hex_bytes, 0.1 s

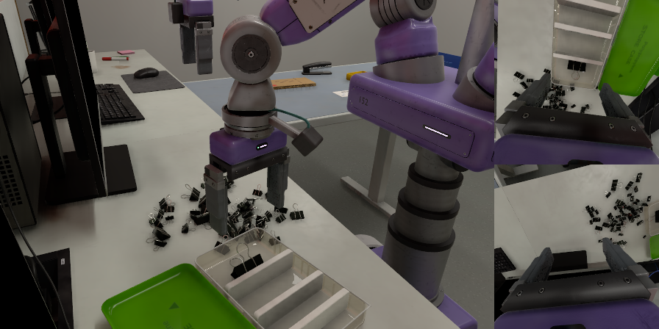R -103 167 786, 0 100 0, 41 0 -91, 94. L 3 303 452, 0 100 0, -78 0 -63, 94. Camera 424, 0 45 89, 100 0 0

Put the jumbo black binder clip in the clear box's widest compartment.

done
